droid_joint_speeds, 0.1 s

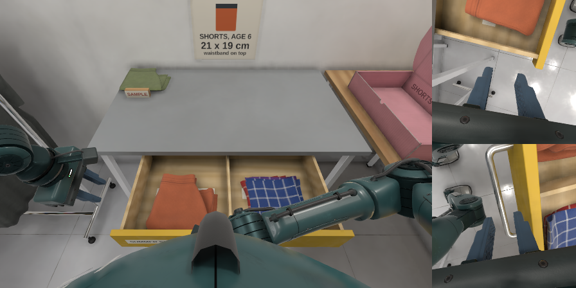R joints 57 25 -103 127 41 -92 16, 249 -51 776, 15 -1 -99, 99 1 15, 27. L joints 76 82 -95 130 73 -60 -40, 359 284 875, 21 -19 -96, -98 0 -22, 32. Torso joints 391. Base. Head 0 48. Camera 108 0 1317, 67 0 -74, 0 -100 0

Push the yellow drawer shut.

[-0.04, 0.00, -0.04, -0.05, -0.06, 0.05, -0.01, 0.75, 0.00, 0.00, 0.00, 0.00, 0.00, 0.00, 0.00, 0.71, 0.000, 0.000, 0.000, 0.00, 0.00, 0.00]
